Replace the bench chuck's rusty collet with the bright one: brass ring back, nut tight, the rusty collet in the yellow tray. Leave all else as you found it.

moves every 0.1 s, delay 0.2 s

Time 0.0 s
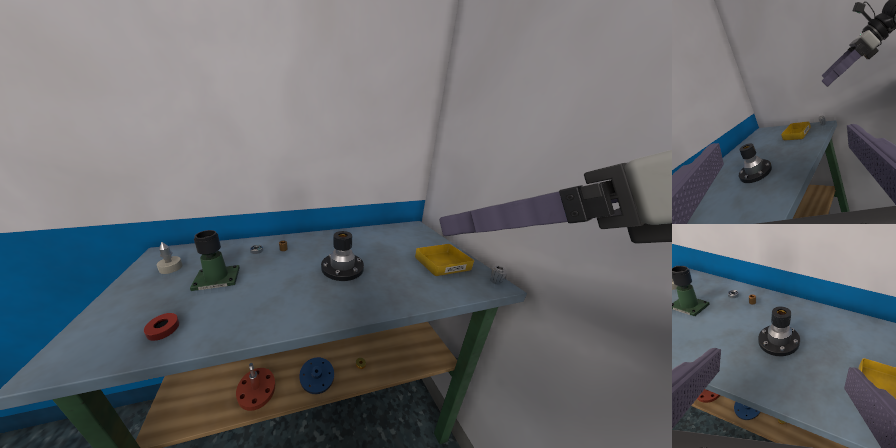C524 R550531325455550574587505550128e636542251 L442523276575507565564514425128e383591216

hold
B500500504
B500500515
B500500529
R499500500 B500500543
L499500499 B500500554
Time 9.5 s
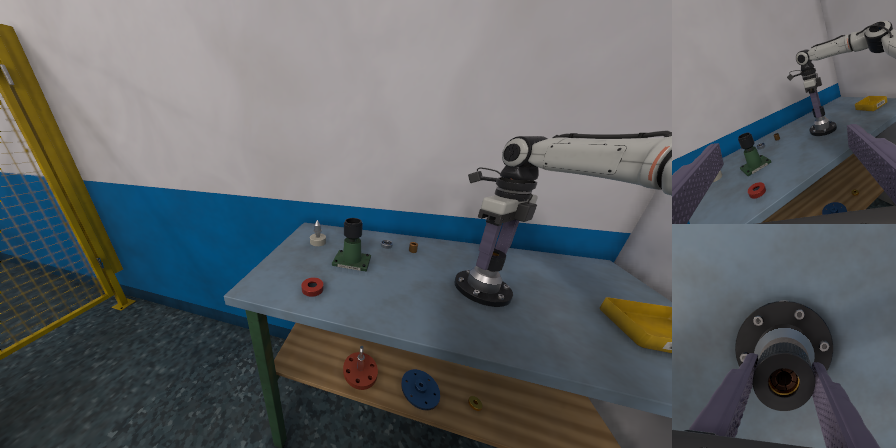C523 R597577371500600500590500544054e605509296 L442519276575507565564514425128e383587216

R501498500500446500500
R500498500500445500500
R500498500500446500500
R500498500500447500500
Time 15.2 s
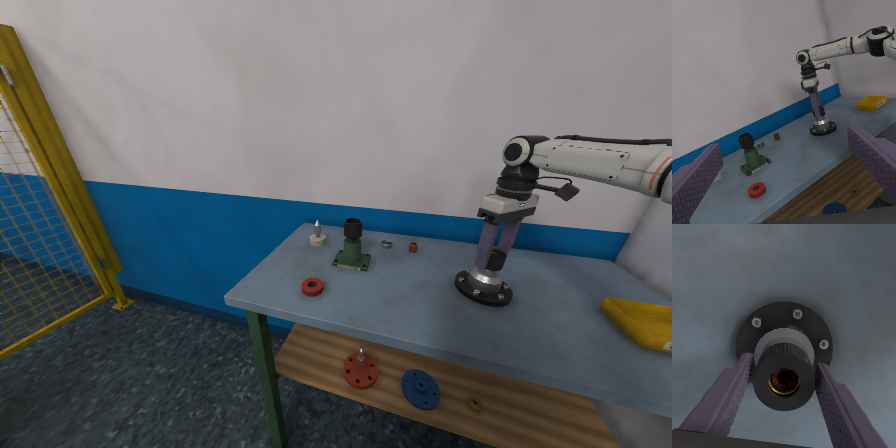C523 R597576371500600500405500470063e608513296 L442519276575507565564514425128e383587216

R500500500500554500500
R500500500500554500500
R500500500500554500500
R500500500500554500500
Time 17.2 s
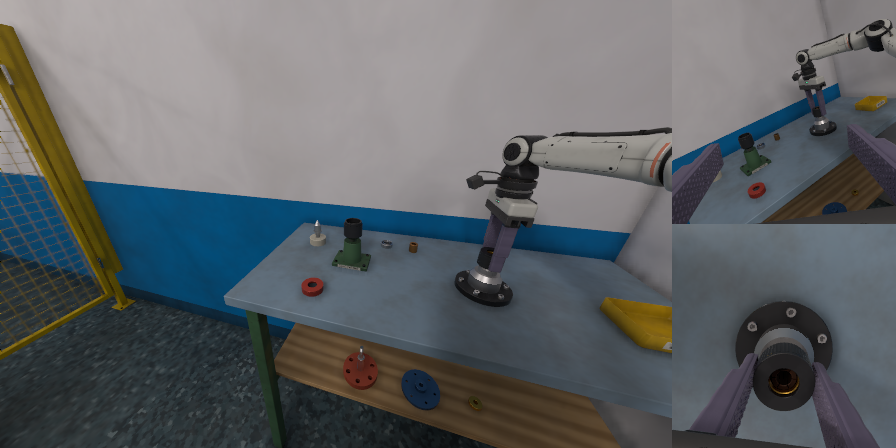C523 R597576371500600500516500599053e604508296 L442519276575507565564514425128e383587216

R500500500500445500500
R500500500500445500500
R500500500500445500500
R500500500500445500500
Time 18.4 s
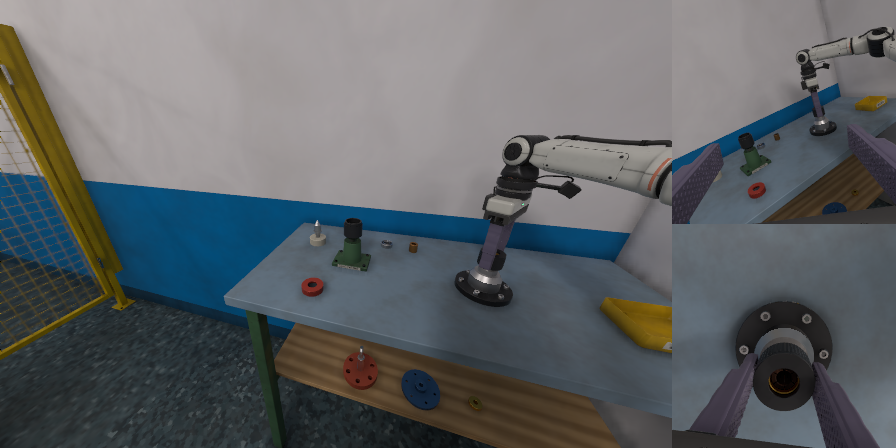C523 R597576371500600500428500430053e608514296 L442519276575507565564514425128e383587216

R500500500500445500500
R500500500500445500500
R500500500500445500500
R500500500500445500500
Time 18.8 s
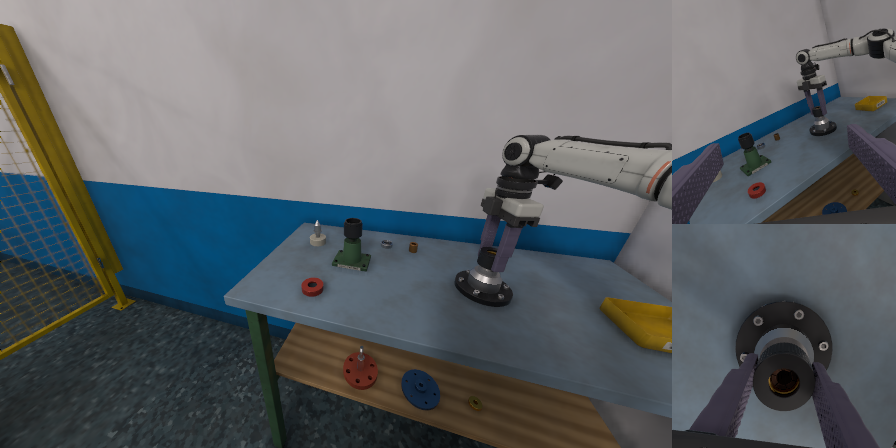C523 R597576371500600500493500400053e608515297 L442519276575507565564514425128e383587216

R500500500500445500500
R500500500500445500500
R500500500500445500500
R500500500500448500514
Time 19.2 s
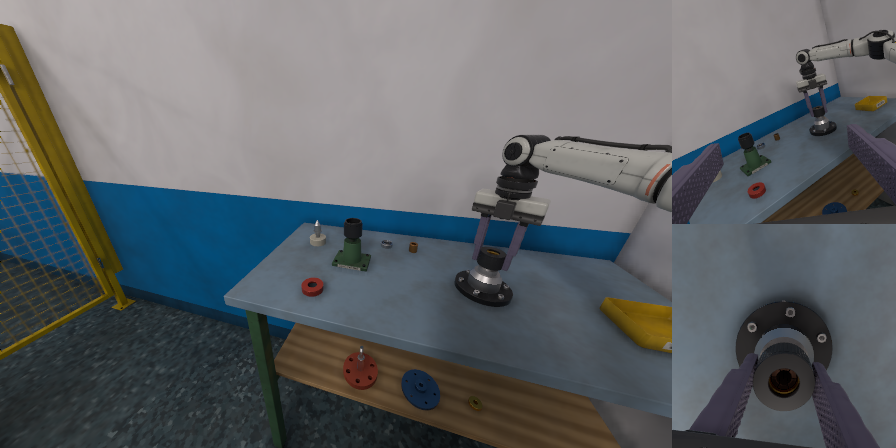C523 R597576371500600500576500436053e609516297 L442519276575507565564514425128e383587216

R500500500500466500510
R500500500500486500500
R500500500500496500500
hold
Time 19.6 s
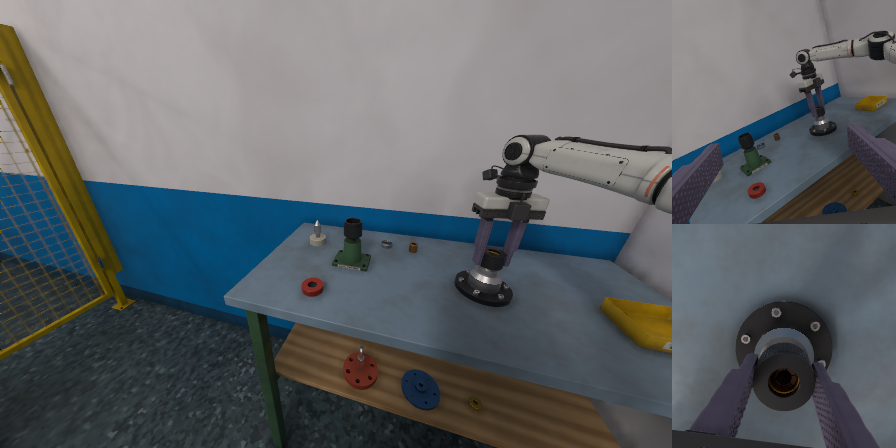C523 R597576371500600500600500492059e609517297 L442519276575507565564514425128e383587216

hold
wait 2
R500500500500523500500
R500500500500546500500
R500499500500555500500
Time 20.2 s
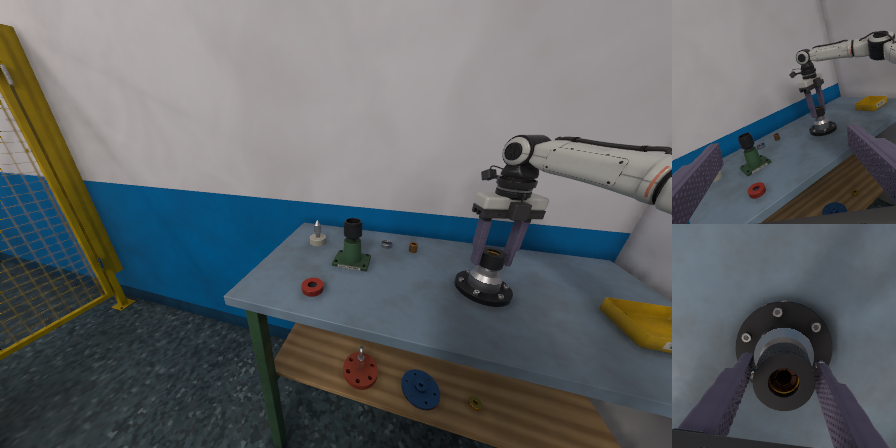C523 R597576371500600500599500489063e609517297 L442519276575507565564514425128e383587216

R500499500500555500500e500500500
R500500500500555500500
R500501500500555500500
R500500500500555500500
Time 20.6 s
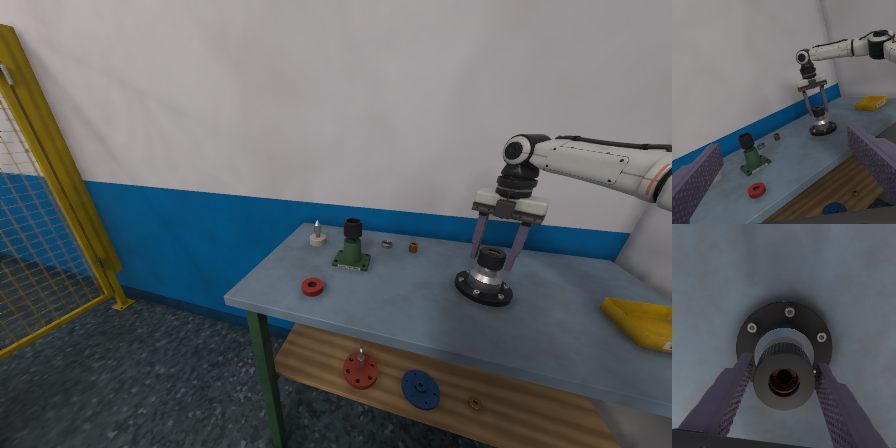C523 R597576371500600500560500420063e609516297 L442519276575507565564514425128e383587216

R500500500500555500500
R500500500500555500500
R500500500500554500500
R500500500500554500500
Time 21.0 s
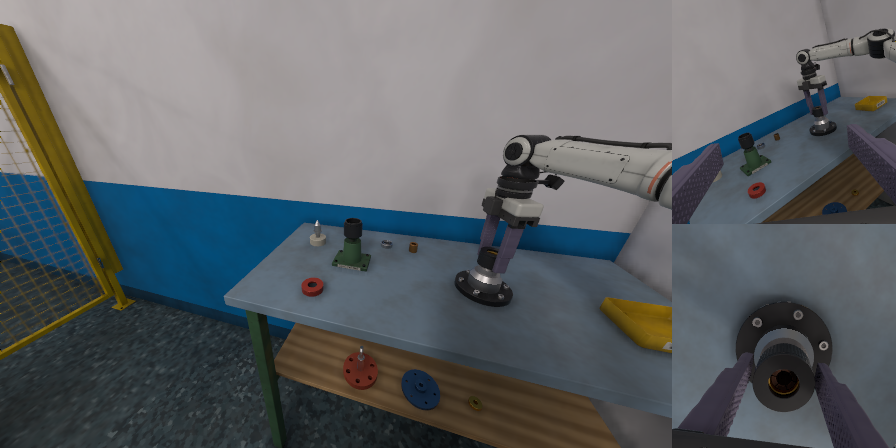C523 R597576371500600500481500402063e608515296 L442519276575507565564514425128e383587216

R500500500500555500500
R500500500500555500500
R500499500500555500500
R500500500500555500500
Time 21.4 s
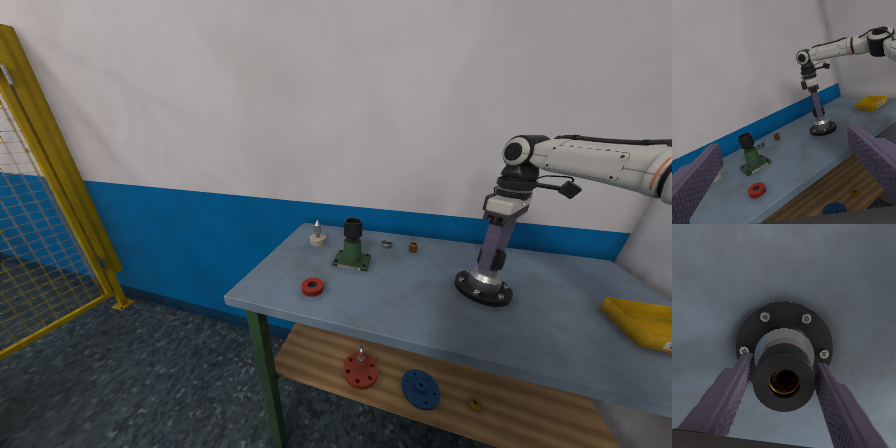C523 R597576371500600500415500448063e608514296 L442519276575507565564514425128e383587216

R500500500500555500500
R500500500500555501500
R500500500500555501500
R500500500500555500500
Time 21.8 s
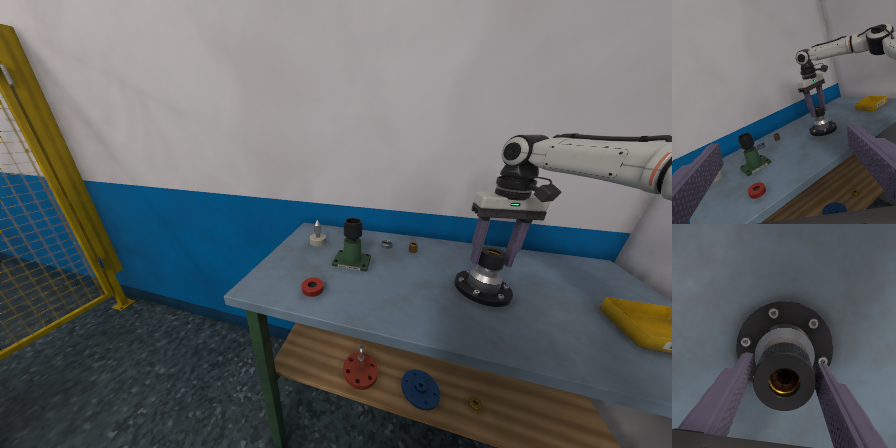C523 R597576371501600500402501518063e607512296 L442519276575507565564514425128e383587216

R499500500500554500500
R500500500500554500500
R500500500500555500500
R500500500500555500500
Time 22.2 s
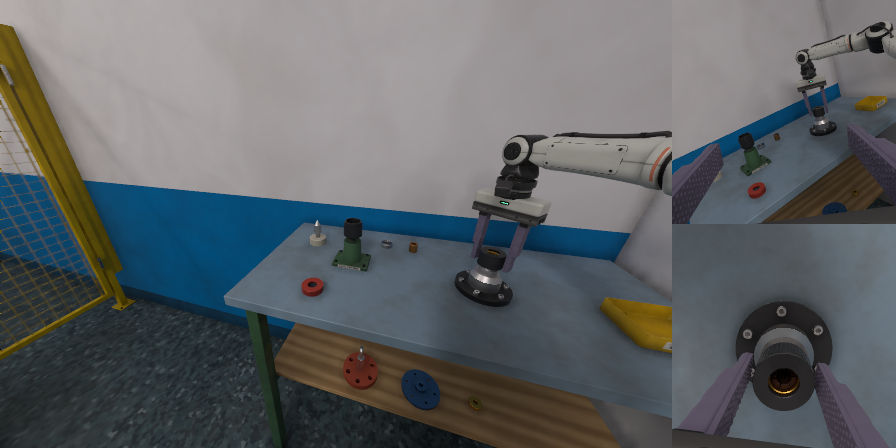C523 R597576371500600500456500590063e606510296 L442519276575507565564514425128e383587216

R500500500500555500500
R500500500500555500500
R500500500500551500460
R500499500500534500460
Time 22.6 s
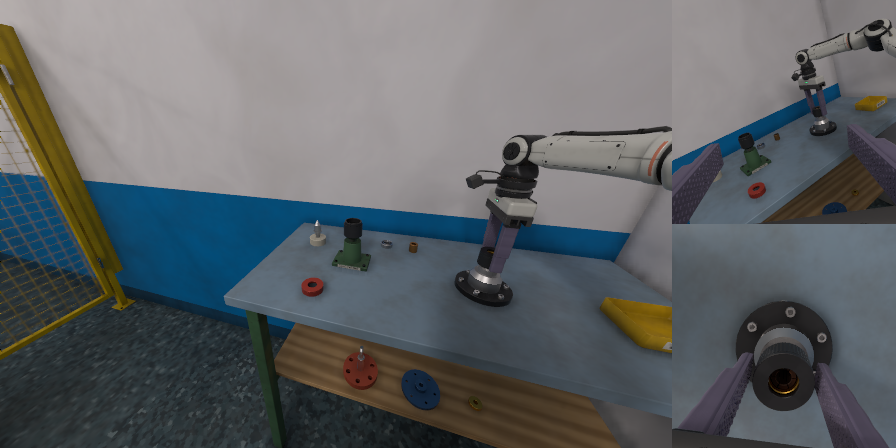C523 R597576371500600500538500593063e604508296 L442519276575507565564514425128e383587216

R500499500501516500460
R500500500501506500500
R500501499500498500460
R501501500499477500490
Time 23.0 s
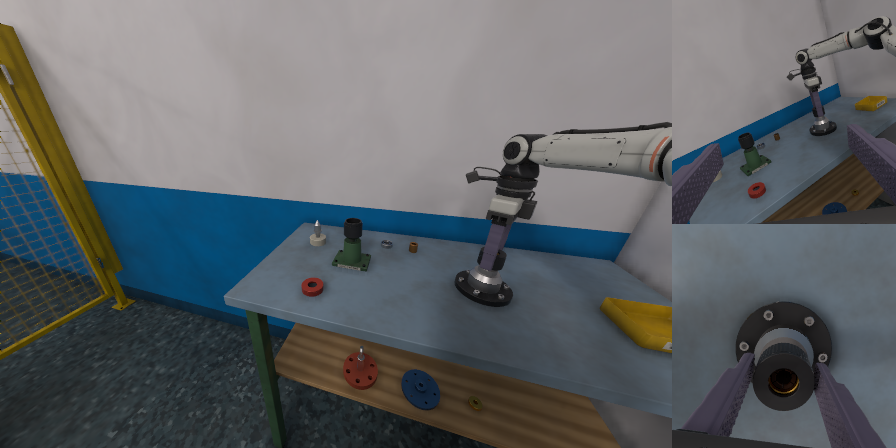C523 R597576371500600500573500569060e603506296 L442519276575507565564514425128e383587216

R500501500499455500490
R500501500500446500490
R500501500500445500500
R501501500500445500500
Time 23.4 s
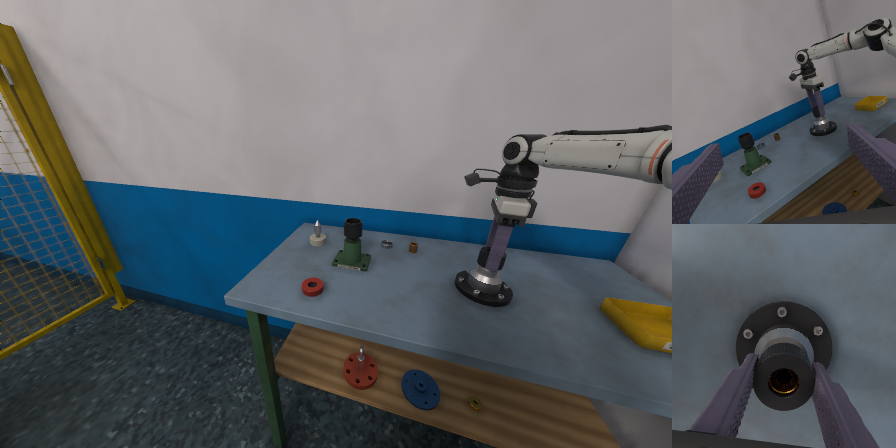C523 R597576371500600500546500589053e604507296 L442519276575507565564514425128e383587216

R501501500500445500500
R501501500500445500500
R500501500500445500500
R500501500500445500500
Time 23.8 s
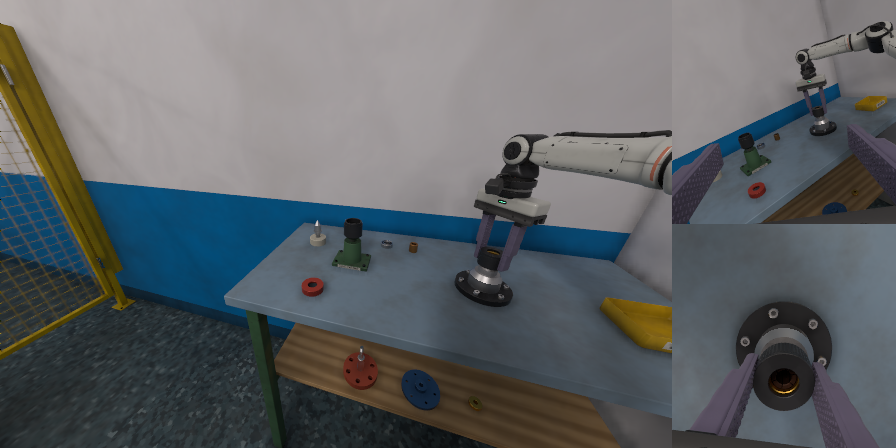C523 R597576371500600500456500590053e606510296 L442519276575507565564514425128e383587216

R500501500500445500500
R500501500500445500500
R500501500500445500500
R500501500500445500500
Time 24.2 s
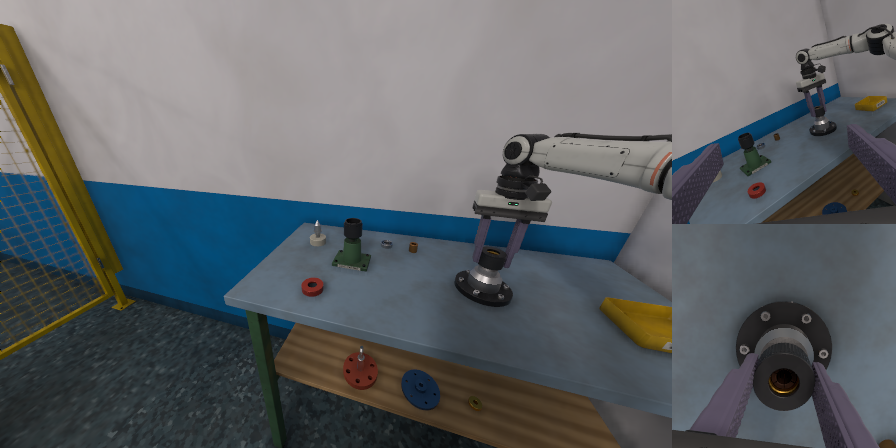C523 R597576371500600500407500537053e607512296 L442519276575507565564514425128e383587216

R500501500500445500500
R500501500500445500500
R500501500500445500500
R500501500500445500500
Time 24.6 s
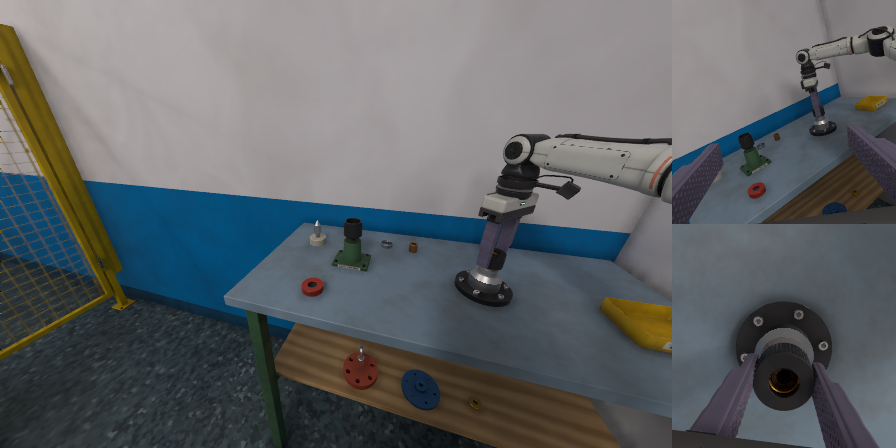C523 R597575371500600500415500447053e608513296 L442519276575507565564514425128e383587216

R500501500500445500500
R500501500500445500500
R500501500500445500500
R500501500500445500500
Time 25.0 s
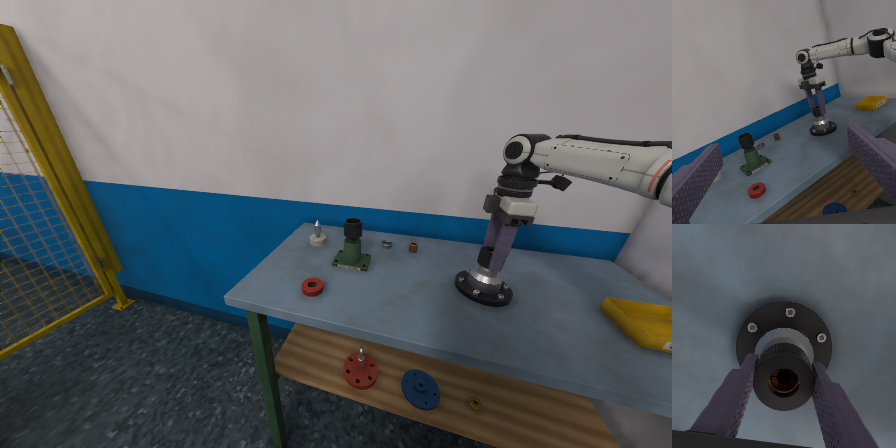C523 R597575371500600500482500402053e608515296 L442519276575507565564514425128e383587216

R500501500500445500500
R500501500500445500500
R500501500500445500500
R500501500500445500500
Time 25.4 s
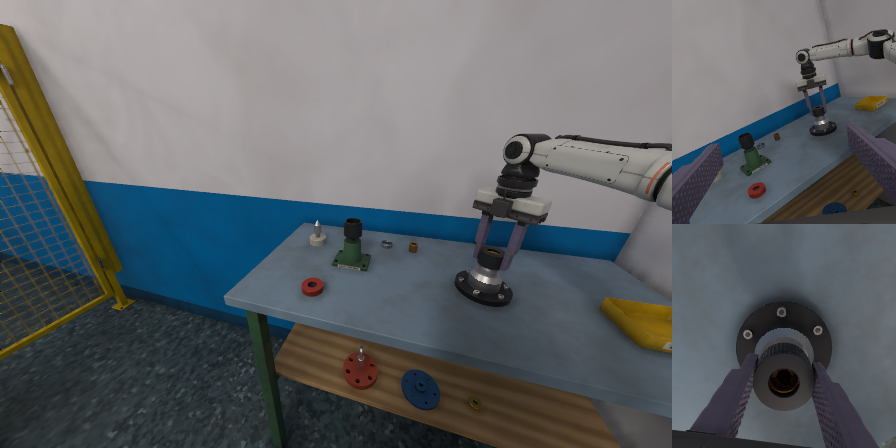C523 R597575371500600500561500421053e608516297 L442519276575507565564514425128e383587216

R500501500500448500514
R500501500500466500510
R500501500500486500500
R500501500500496500500
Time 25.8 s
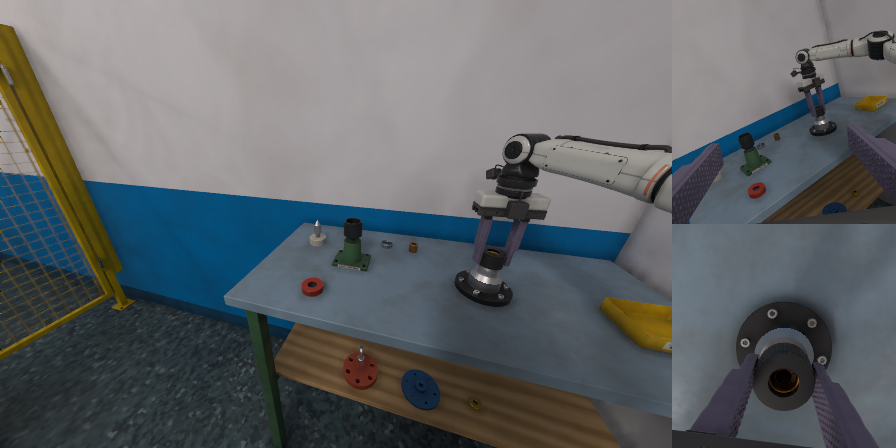C523 R597575371500600500598500480053e609517297 L442519276575507565564514425128e383587216

hold
R500500500
hold
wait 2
R500500500500523500500
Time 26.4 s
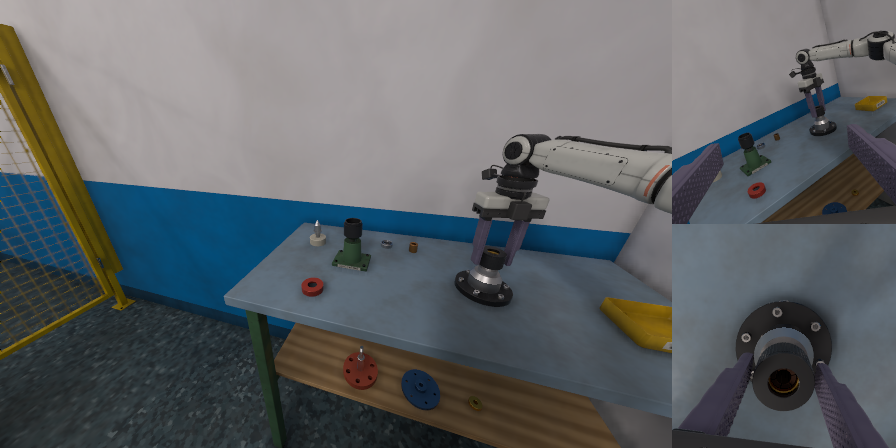C523 R597576371500600500600500493063e609517297 L442519276575507565564514425128e383587216

R500500500500546500500
R500500500500554500500e500500500
R500499500500555500500
R500500500500555500500
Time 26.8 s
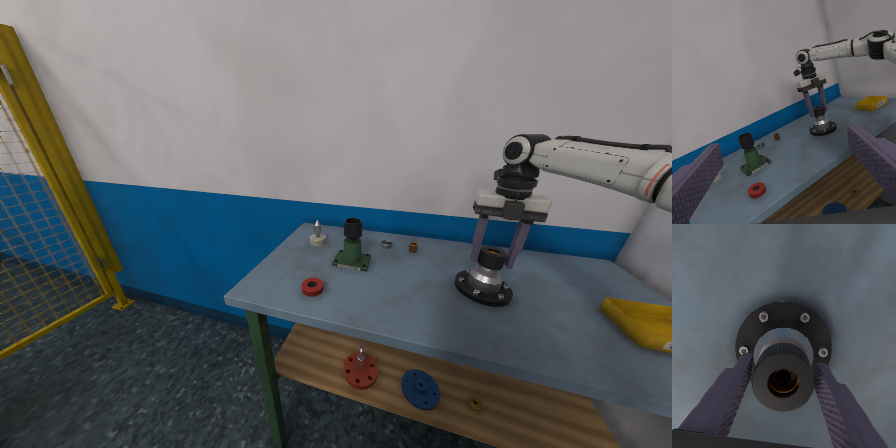C523 R597576371500600500587500451063e609516297 L442519276575507565564514425128e383587216

R500500500500555500500
R500500500500555499500
R500500500500555499500
R499500500500555500500
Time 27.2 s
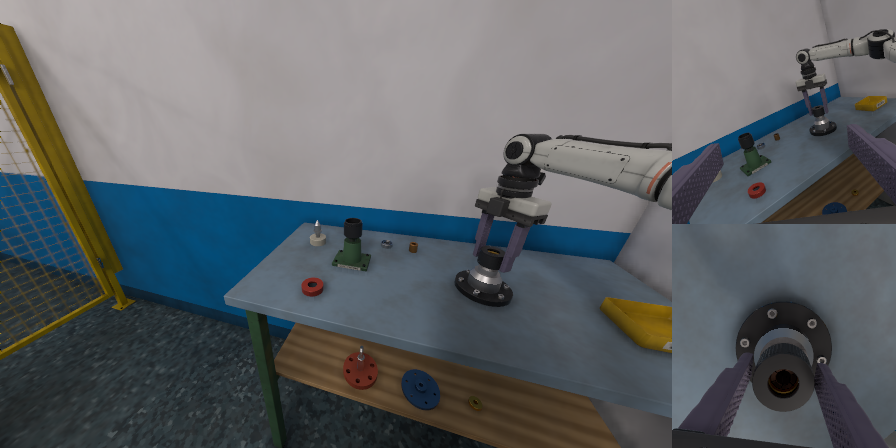C523 R597575371500600500522500402063e608516297 L442519276575507565564514425128e383587216

R499500500500555501500
R500500500500555500500
R500500500500554500500
R500500500500554500500
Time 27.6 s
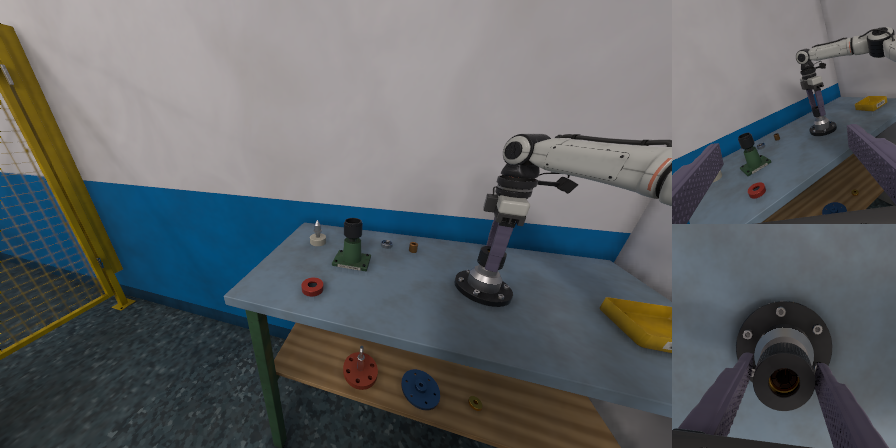C523 R597575371500600500442500419063e608514296 L442519276575507565564514425128e383587216

R500500500500555500500
R500500500500555500500
R500500500500555500500
R500500500500555500500e500500500
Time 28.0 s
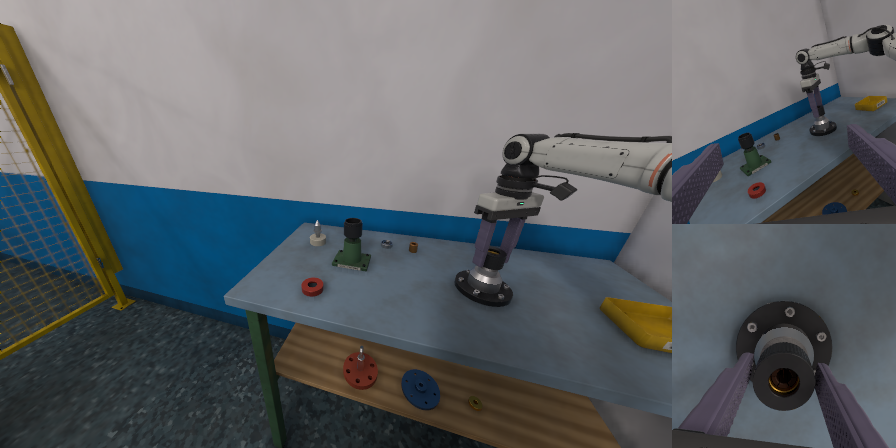C523 R597575371500600500401500488063e607512296 L442519276575507565564514425128e383587216

R500500500500555500500
R501500499500555500500
R500499500500554500500
R500500500500554500500
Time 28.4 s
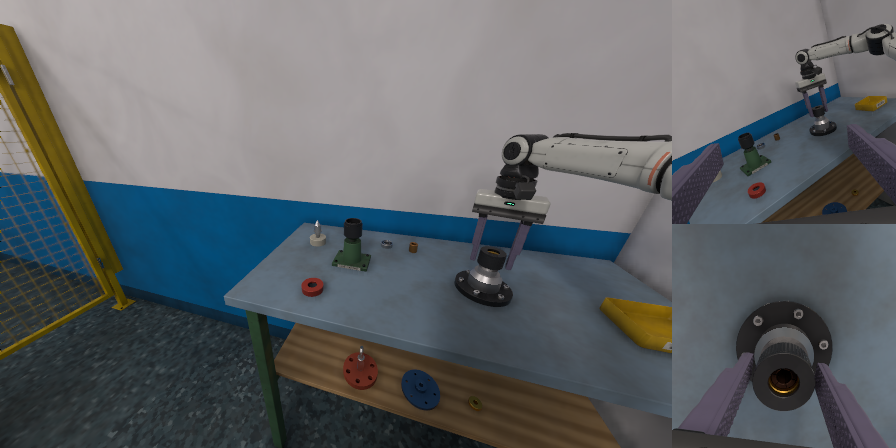C523 R597576371500600500424500565063e606512296 L442519276575507565564514425128e383588216

R500501500500555500500
R500500500501555500500
R500499500501555500500
R500500500500555500500
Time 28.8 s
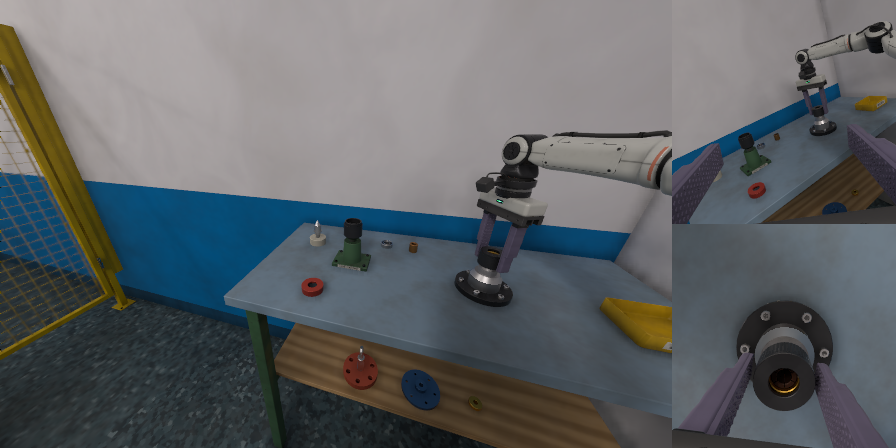C523 R597576371500600499487501599063e605510296 L442519276575507565564514425128e383588216

R500500500500551500460
R500500500500534500460
R500500500500516500460
R500500500500505500500
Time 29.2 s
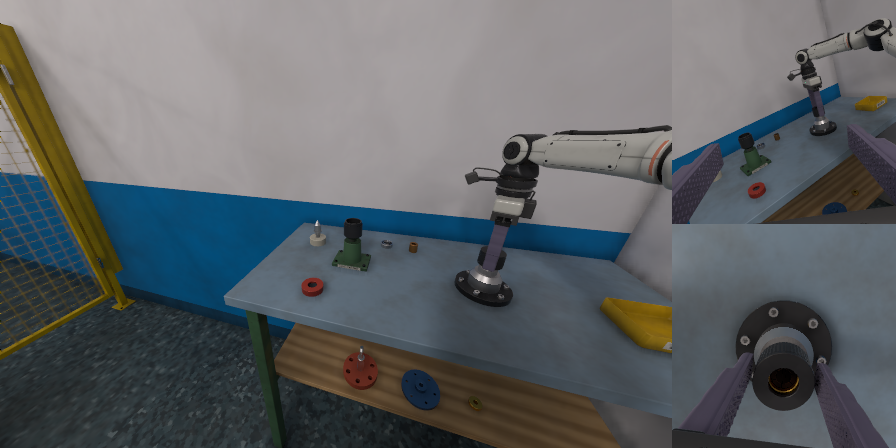C523 R597575371500600500568500574063e604507296 L442519276575507565564514425128e383588216

R500500500500497500500
R500500500500477500500
R500500500500456500500
R500500500500447500500
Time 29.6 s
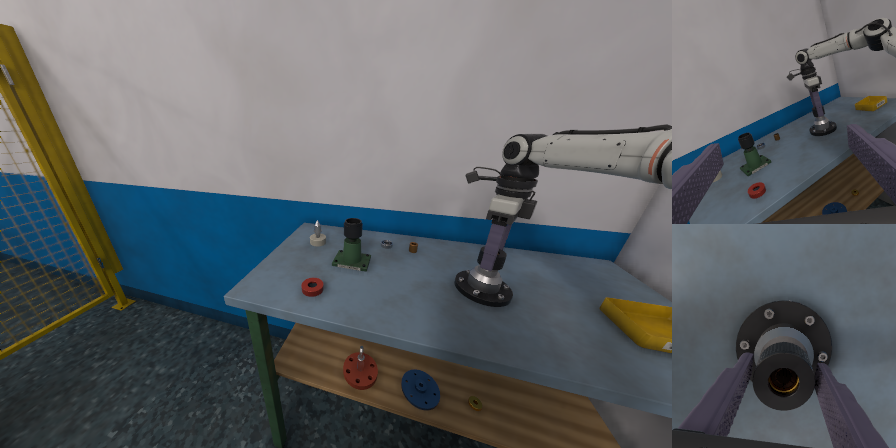C523 R597576371500600500569500573063e604507296 L442519276575507565564514425128e383588216

R500500500500446500500
R500500500500445500490
R500500500500445500490
R500500500500445500490
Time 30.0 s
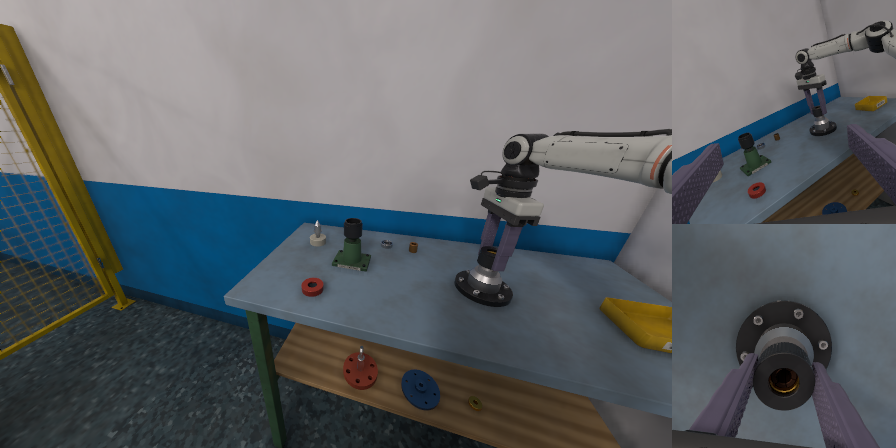C523 R597575371500600500497500600053e605509296 L442519276575507565564514425128e383588216

R500500500500445500500
R500500500499445500500
R500500500499445500500
R500500500499445500500
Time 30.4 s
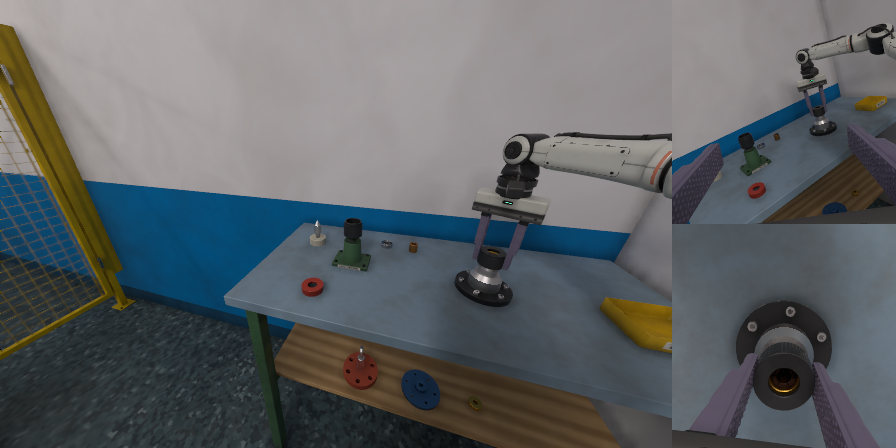C523 R597575371500600500424500565053e607511296 L442519276575507565564514425128e383588216

R500500500500445500500
R500500500500445500500
R500500500500445500500
R500500500500445500500
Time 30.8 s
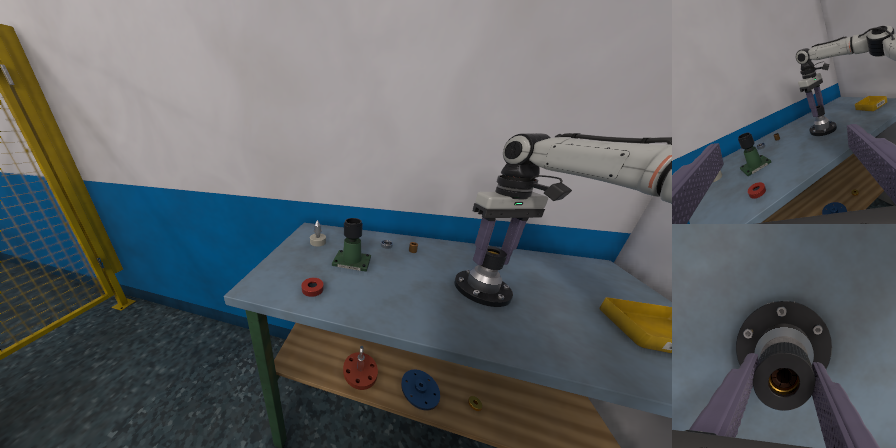C523 R597575371500600500401500487053e607513296 L442519276575507565564514425128e383588216

R500500500500445500500
R500500500500445500500
R500500500500445500500
R500500500500445500500
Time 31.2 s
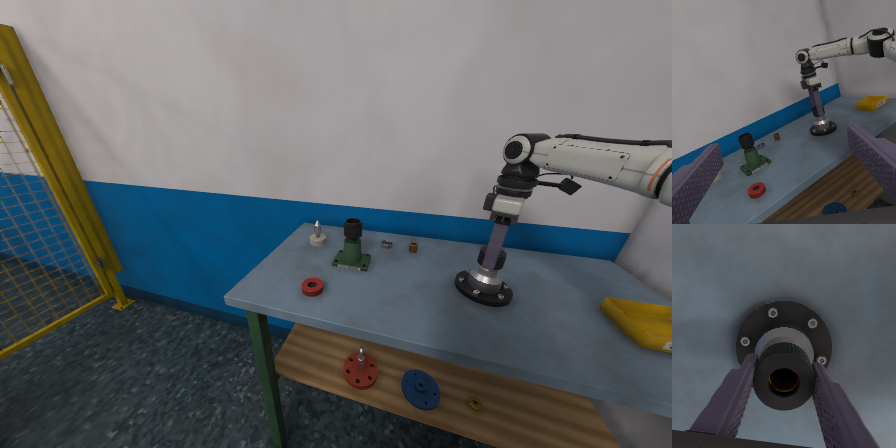C523 R597575371500600500443500418053e608514296 L442519276575507565564514425128e383588216

R500500500500445500500
R500500500500445500500
R500500500500445500500
R501500500500445500500
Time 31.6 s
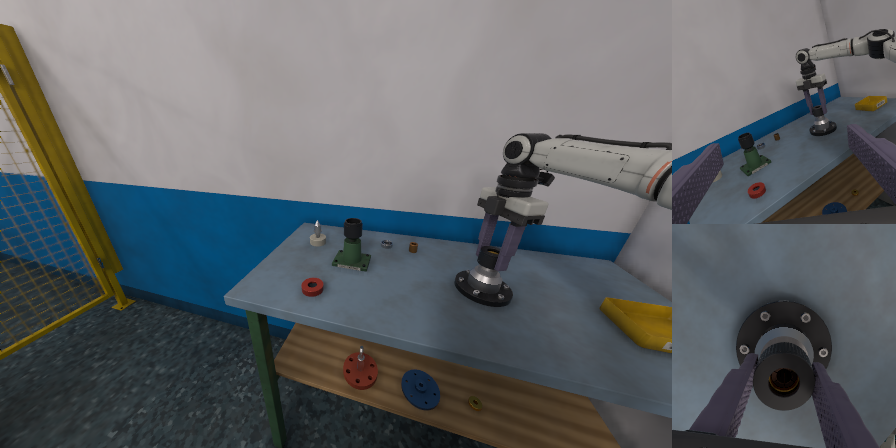C523 R597575371500600500523500403053e608516297 L442519276575507565564514425128e383588216

R500500500500445500500
R500500500500445500500
R500500500500448500514
R500500500500466500510
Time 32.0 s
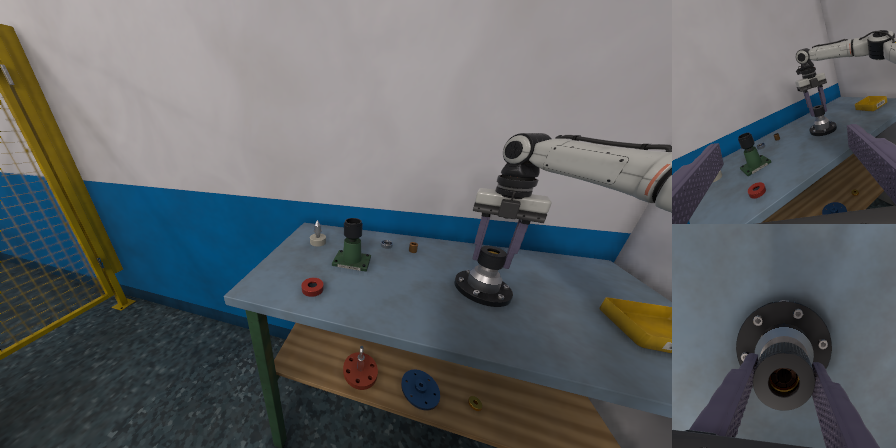C523 R597575371500600500588500452053e609517297 L442519276575507565564514425128e383588216

R500500500500486500500
R500500500500496500500
hold
hold
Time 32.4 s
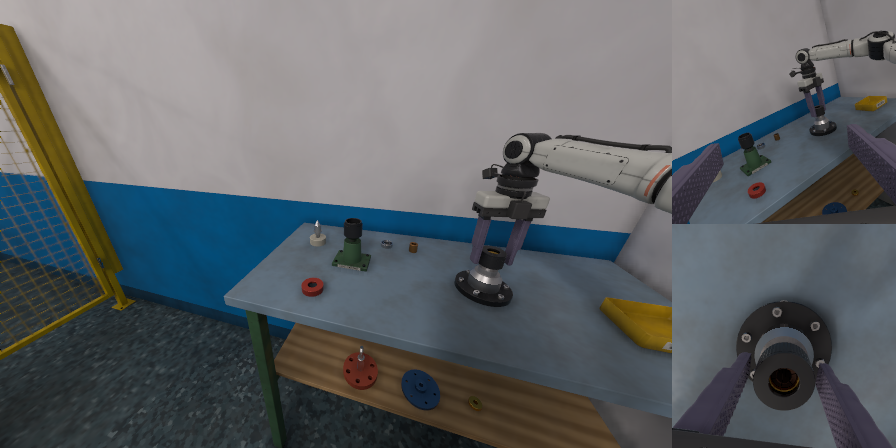C523 R597575371500600500600500492065e609517297 L442519276575507565564514425128e383588216

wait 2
R500500500500521500500
R500500500500543500500
R500500500500550500500
R500500500500550500500
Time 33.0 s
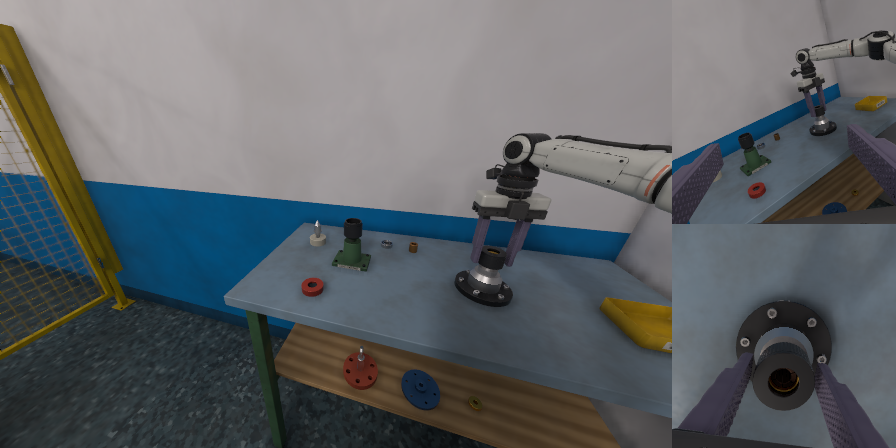C523 R597575371500600500596500471063e609517297 L442519276575507565564514425128e383588216

R500500500500550500500
R500500500500551500500e500501500
R500500500500551500500
R500500500500550500500
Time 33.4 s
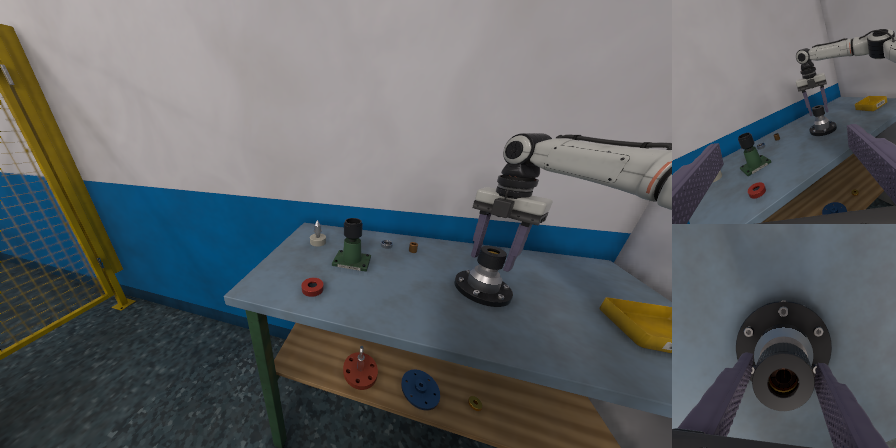C523 R597575371500600500549500413063e608516297 L442519276575507565564514425128e383588216

R500500500500550500500
R500500500500550500500
R500500500500550500500
R500500500500551500500
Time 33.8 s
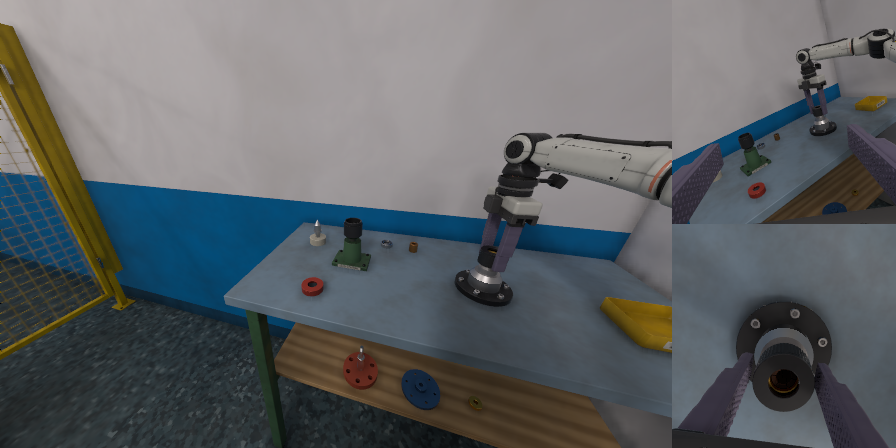C523 R597575371500600500484500401063e608515296 L442519276575507565564514425128e383587216

R500500500499551500500
R500500500499550500500
R500500500500550500500
R500499500500550500500
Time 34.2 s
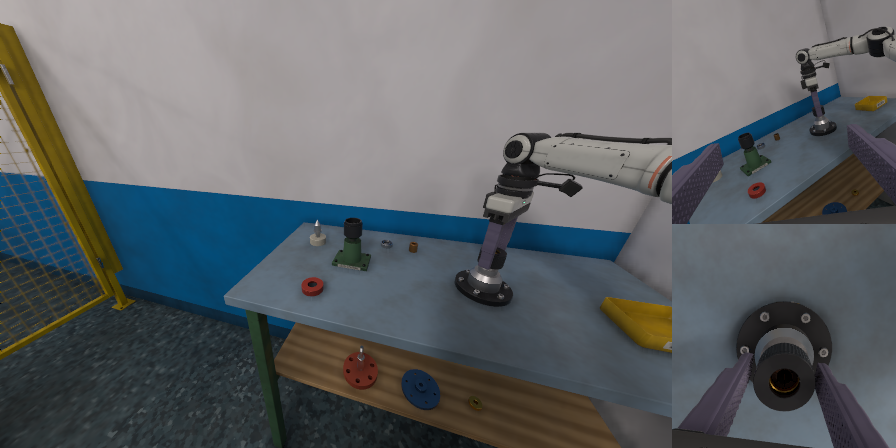C523 R597575371500600500414500448063e607513296 L442519276575507565564514425128e383587216

R499500500500550500500
R500500500500551500500
R500500500500551500500
R500500500500547500460
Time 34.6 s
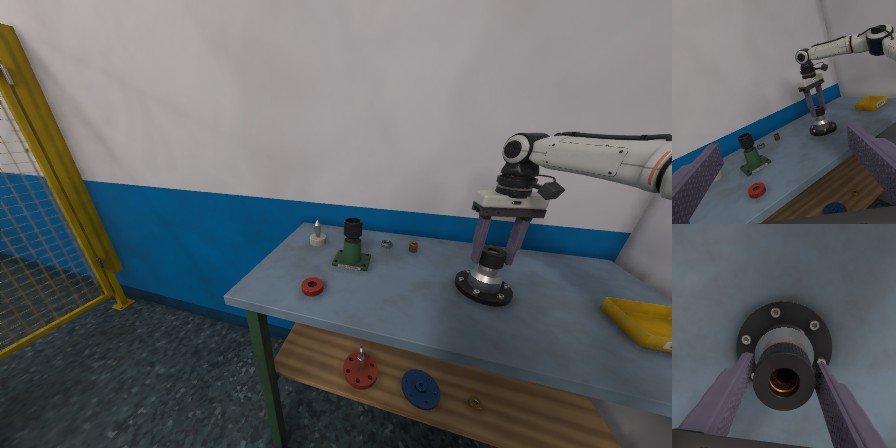C523 R597575371500600500402500522063e606512296 L442519276575507565564514425128e383587216

R500500500500532500460
R500500500500515500460
R500500500500505500500
R500500500500498500490
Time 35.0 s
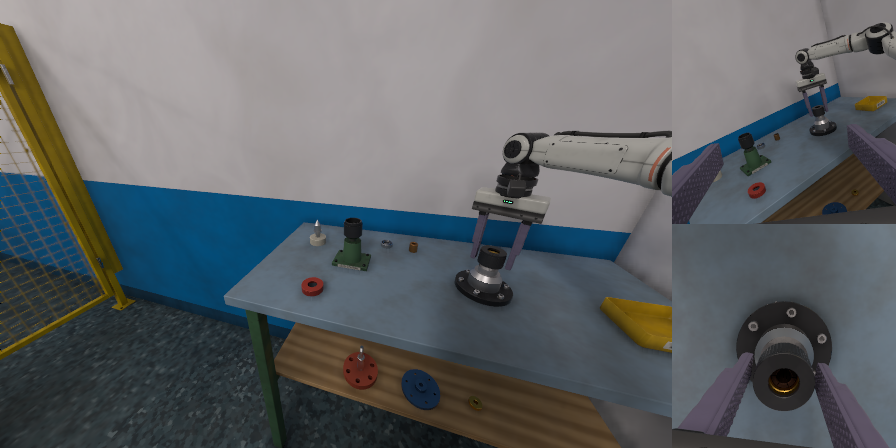C523 R597575371500600500430500572058e606510296 L442519276575507565564514425128e383587216

R500500500500479500490
R500500500500459500490
R500499500500450500500
R500499500500449500500
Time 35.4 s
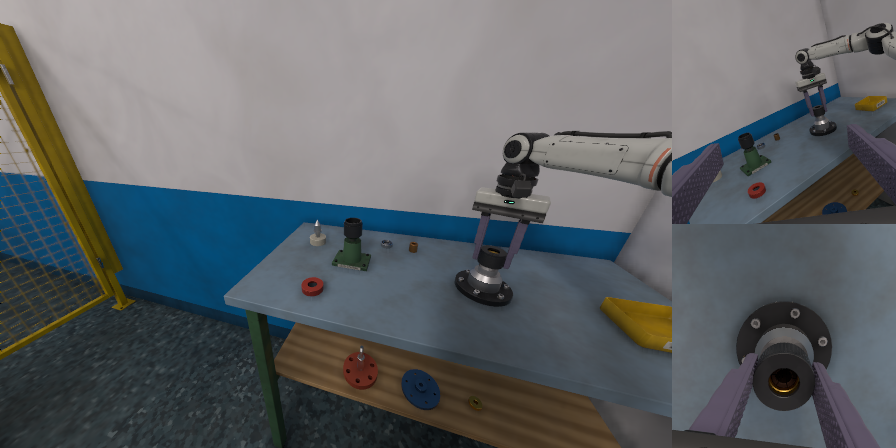C523 R597575371500600500418500557054e606510296 L442519276575507565564514425128e383587216

R500499500500450500500
R500499500500450500500
R500499500500449500500
R500498500500449500500
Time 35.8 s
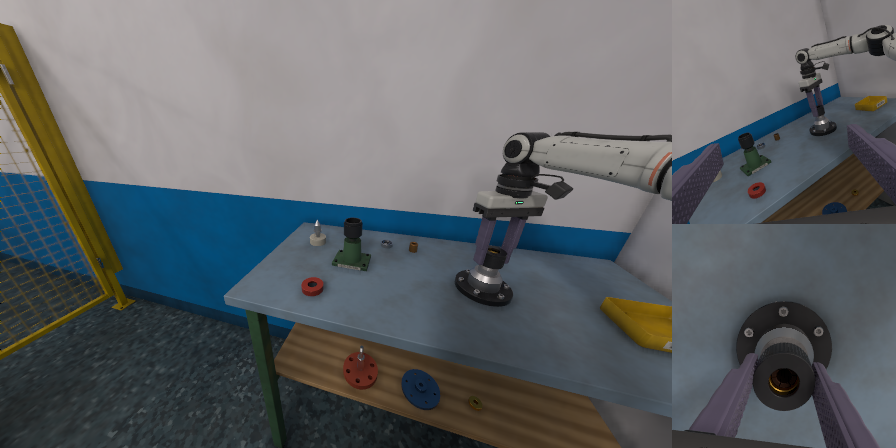C523 R597575371500600500401500484054e607512296 L442519276575507565564514425128e383587216

R500498500500449500500
R500498500500449500500
R500498500500449500500
R500497500500449500500
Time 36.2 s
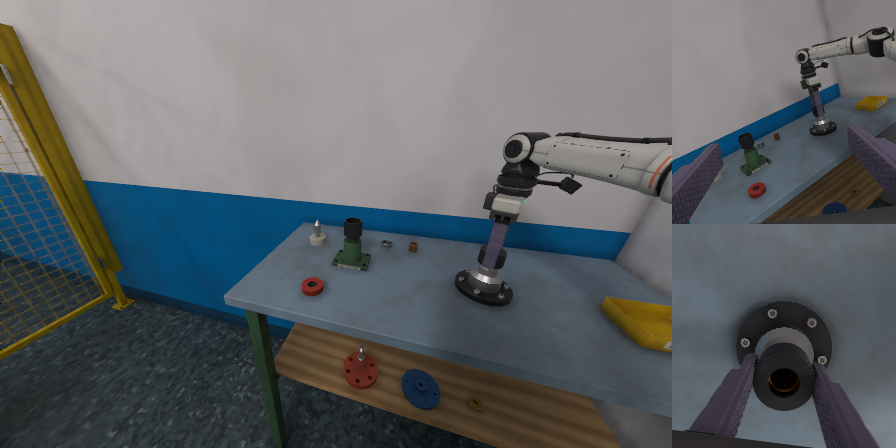C523 R597575371500600500441500419054e608513296 L442519276575507565564514425128e383587216

R500497500500449500500
R500497500500450500500
R500497500500450500500
R500497500500449500500
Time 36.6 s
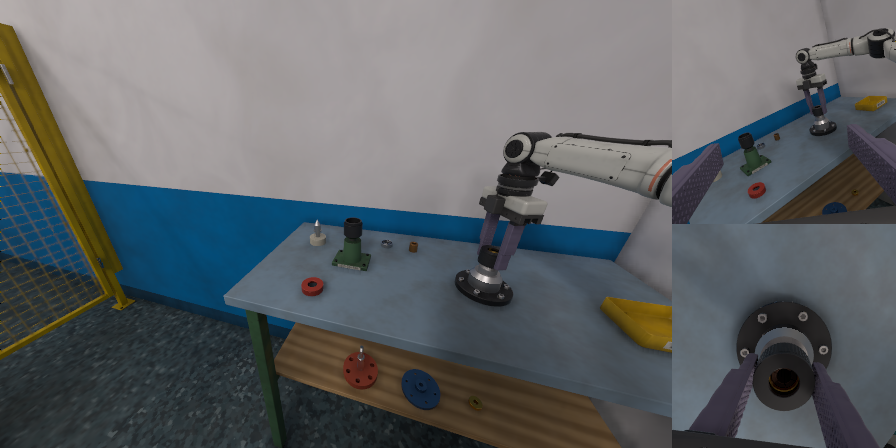C523 R597575371500600500514500401054e608515296 L442519276575507565564514425128e383587216

R500496500500449500500
R500496500500449500500
R500496500500449500500
R500496500500453500500
